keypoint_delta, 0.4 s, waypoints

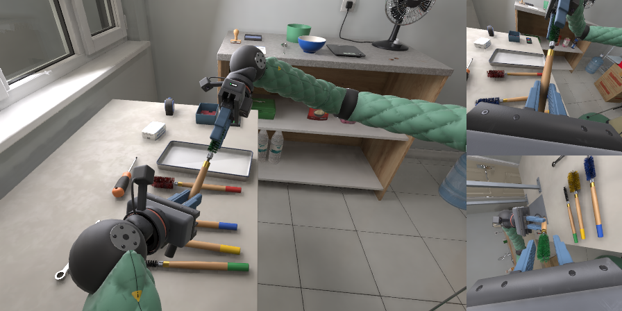R -22 307 478, -32 55 -77, 4 82 57, 36. L -68 377 365, 35 38 86, 92 0 -38, 17. Camera 577, 3 59 81, 100 -4 0

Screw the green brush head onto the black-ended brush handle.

R500500499509519510491482491 L500500501485499506515499493
